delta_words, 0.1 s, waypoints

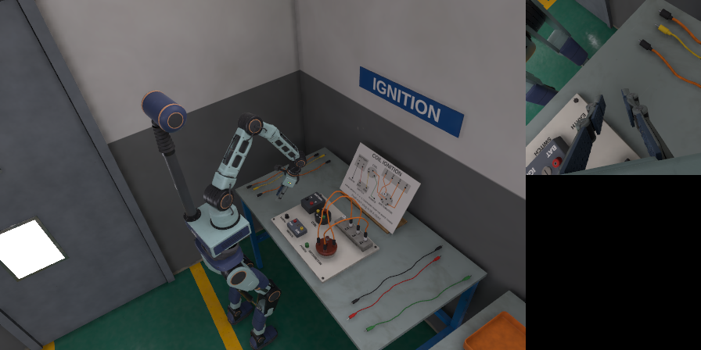R -105 1419 1480, -47 88 3, 8 0 100, 34. Base. Camera 1518, -9 65 76, 99 14 0

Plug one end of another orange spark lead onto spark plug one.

R left 19 down 5 away 28 tipaway 1 ccw 6 tipleft 6 B500500500
